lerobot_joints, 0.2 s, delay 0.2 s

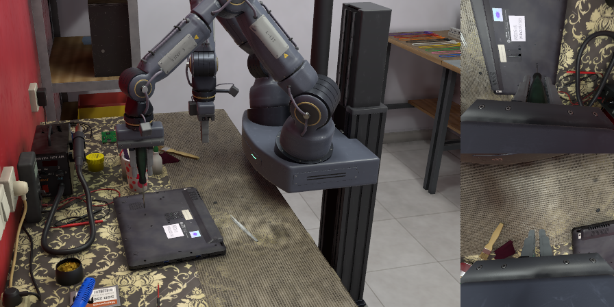R joints -10 38 30 126 -50 47 -96, 305 -37 122, 0 0 -100, 7 100 0, 8. L joints -37 50 -55 91 23 54 72, 511 207 149, 0 0 -100, 100 1 0, 26. Torso joints 498. Base. Camera 588 1452 747, -22 -89 -41, -97 23 1
{"right_j1.pos": -10.2, "right_j2.pos": 37.7, "right_j3.pos": 29.8, "right_j4.pos": 125.7, "right_j5.pos": -50.0, "right_j6.pos": 46.5, "right_j7.pos": -95.9, "right_grip.pos": 7, "left_j1.pos": -37.2, "left_j2.pos": 50.1, "left_j3.pos": -54.6, "left_j4.pos": 91.4, "left_j5.pos": 23.3, "left_j6.pos": 54.2, "left_j7.pos": 72.3, "left_grip.pos": 24, "t1.pos": 497.5, "forward.pos": 0.0, "left.pos": 0.0, "turn_left.pos": 0.0}

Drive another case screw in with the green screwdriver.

{"right_j1.pos": -10.2, "right_j2.pos": 37.7, "right_j3.pos": 29.8, "right_j4.pos": 125.7, "right_j5.pos": -50.0, "right_j6.pos": 46.5, "right_j7.pos": -95.9, "right_grip.pos": 8, "left_j1.pos": -36.3, "left_j2.pos": 51.2, "left_j3.pos": -53.6, "left_j4.pos": 91.9, "left_j5.pos": 24.0, "left_j6.pos": 52.6, "left_j7.pos": 71.9, "left_grip.pos": 0, "t1.pos": 497.6, "forward.pos": -0.1, "left.pos": 0.0, "turn_left.pos": 0.0}
